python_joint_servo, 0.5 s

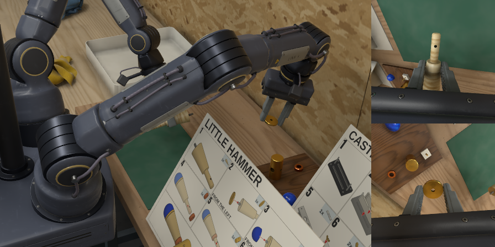R joints 5 52 24 60 -25 84 -43, 572 -141 182, -18 19 -96, -86 44 25, 35. L joints 11 34 27 126 -36 17 29, 386 47 105, 15 -44 -88, 27 88 -40, 26. Torso joints 576. Base. Camera -95 -1051 917, 36 75 -56, 91 -42 2
right.servo_j([0.095, 0.913, 0.419, 1.041, -0.438, 1.470, -0.755])
right.gripper.move(0.035)
left.servo_j([0.198, 0.585, 0.479, 2.197, -0.633, 0.294, 0.513])
left.gripper.move(0.026)
torso.move(0.576)
base.move(0.000, 0.000, 0.000)

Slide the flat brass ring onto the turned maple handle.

right.servo_j([0.122, 0.688, 0.478, 1.464, -0.157, 1.226, -0.344])
right.gripper.move(0.025)
left.servo_j([0.741, 0.776, 0.892, 2.238, -0.839, 0.216, -0.225])
left.gripper.move(0.000)
